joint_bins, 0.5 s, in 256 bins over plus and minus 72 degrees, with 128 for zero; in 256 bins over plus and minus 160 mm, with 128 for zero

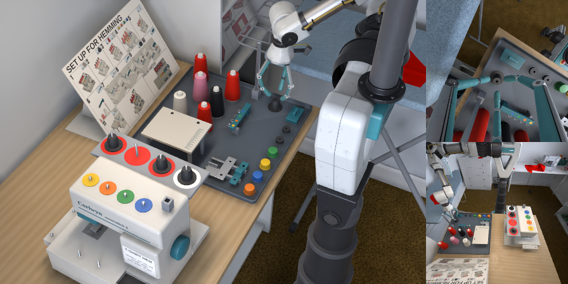R joints 73 86 -112 112 71 -55 -57, 363 -520 828, -1 0 -100, 1 100 0, 38, tips 0 -25 199, 22 13 199, -22 13 200. Torso joints 476. Base. Camera -170 965 2243, 32 -61 -72, -89 -46 0

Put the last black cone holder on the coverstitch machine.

126 126 127 125 127 132 128 55 128 128 128 128 128 128 128 128 128 128 128 128 128
